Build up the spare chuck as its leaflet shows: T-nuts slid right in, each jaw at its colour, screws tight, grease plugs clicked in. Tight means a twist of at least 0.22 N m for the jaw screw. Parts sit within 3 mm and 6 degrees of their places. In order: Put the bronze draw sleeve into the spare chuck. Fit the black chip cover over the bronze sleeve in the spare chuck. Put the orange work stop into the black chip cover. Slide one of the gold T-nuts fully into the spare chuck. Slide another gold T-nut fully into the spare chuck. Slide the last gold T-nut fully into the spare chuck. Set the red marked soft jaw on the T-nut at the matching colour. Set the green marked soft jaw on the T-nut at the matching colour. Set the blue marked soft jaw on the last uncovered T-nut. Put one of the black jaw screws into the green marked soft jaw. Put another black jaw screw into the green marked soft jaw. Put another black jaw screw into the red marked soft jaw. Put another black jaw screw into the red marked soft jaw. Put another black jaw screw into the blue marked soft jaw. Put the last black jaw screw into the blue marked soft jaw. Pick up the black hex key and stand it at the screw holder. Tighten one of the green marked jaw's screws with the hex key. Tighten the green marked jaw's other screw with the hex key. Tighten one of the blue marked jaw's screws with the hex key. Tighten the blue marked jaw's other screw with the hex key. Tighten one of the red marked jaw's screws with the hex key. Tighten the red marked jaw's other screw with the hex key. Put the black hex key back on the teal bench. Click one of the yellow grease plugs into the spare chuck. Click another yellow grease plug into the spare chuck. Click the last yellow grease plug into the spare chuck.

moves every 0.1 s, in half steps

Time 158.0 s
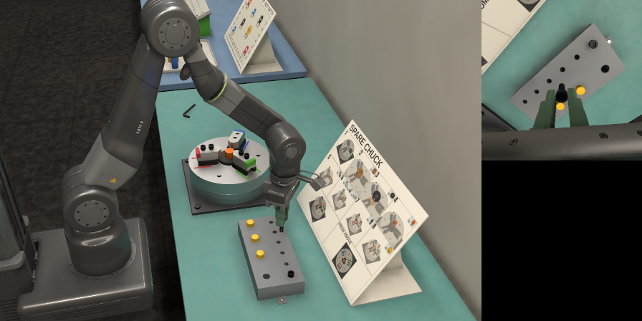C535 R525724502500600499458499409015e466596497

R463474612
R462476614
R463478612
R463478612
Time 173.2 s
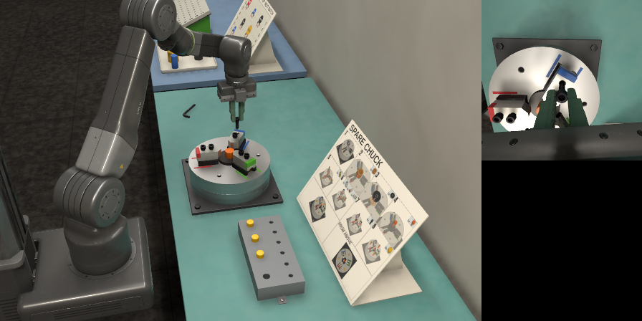C535 R497716606500600500595500531015e448608544

hold
R499508496
R502518494
R502522494498500499500
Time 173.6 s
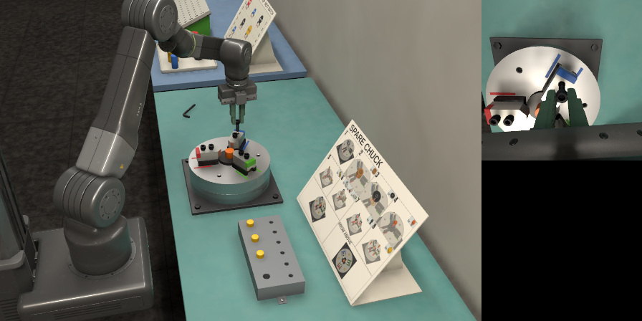C535 R497719606500600500595500531015e448609545

R499522496
R499526497
R499530497
R499526497
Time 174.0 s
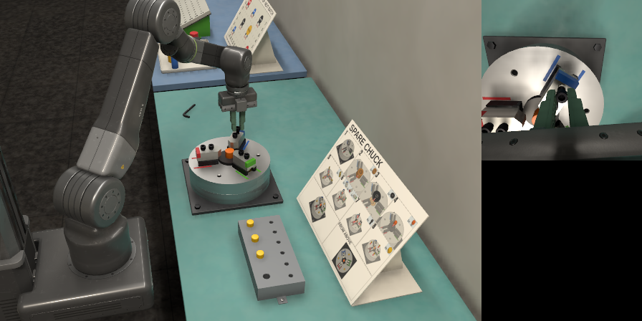C535 R497725606500600499595501531015e450612547

R499516497
hold
R499500497501508498500
R499500497501546498500
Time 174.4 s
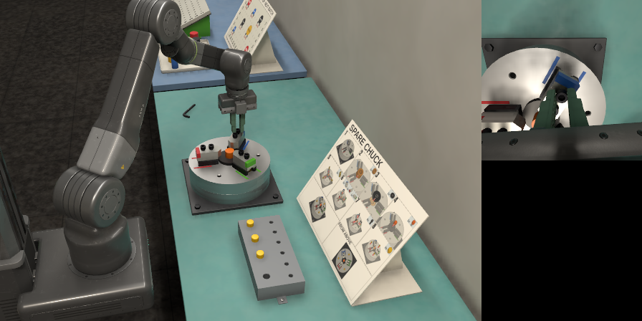C535 R497726606500600499597500525015e450613548

R499500497500588500500
R499502497502608501500
R499500497502612501500
R499500497500612500500
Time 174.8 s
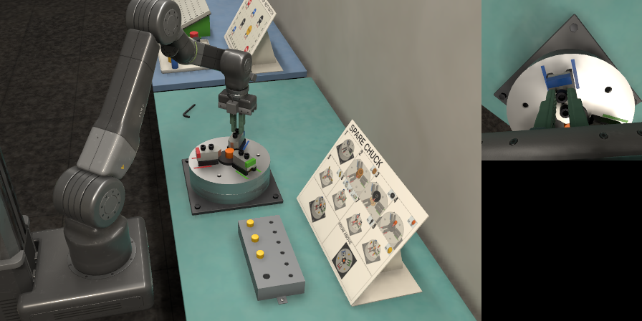C535 R497726606500600500585500448015e450612548

R499500497500604500500
R499500497500564500500
R499500497500524500500
hold
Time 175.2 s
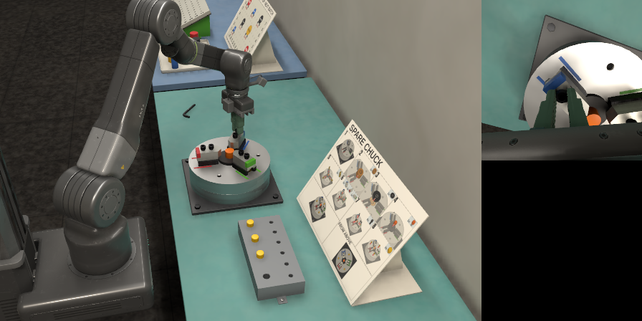C535 R497727606500600500558500419015e450613548

hold
R499500497500498500510
R499500497500498500507
hold
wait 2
